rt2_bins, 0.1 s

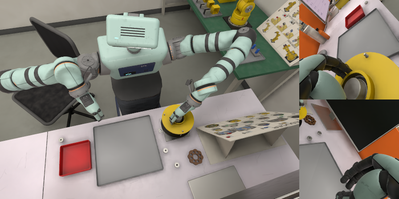R 420 -201 244, 1 0 -100, 93 37 1, 13, tips 12 26 105, 20 52 105, 6 52 105. L 460 136 134, 0 0 -100, -42 91 0, 60, tips 13 -2 104, 20 -74 105, 6 -75 105. Base. Camera 732 -68 832, -49 12 -86, 23 97 1

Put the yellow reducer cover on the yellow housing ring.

0 128 128 128 128 128 128 212 128 128 128 128 128 128 128 128 128 128 128 128 128 128 127 56 128 129 128 128 127 128 128 127 128 128 128 128
